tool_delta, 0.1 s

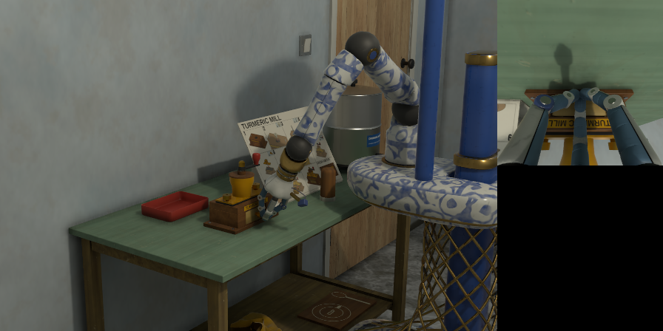R 51 710 2073, -37 89 27, -88 -23 -43, 0, tips 0 -9 146, 8 3 147, -4 3 146. Base. Camera 750, 0 26 97, 100 0 0

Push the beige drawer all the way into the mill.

R507495476499506501500t500504498i496498497m504500498
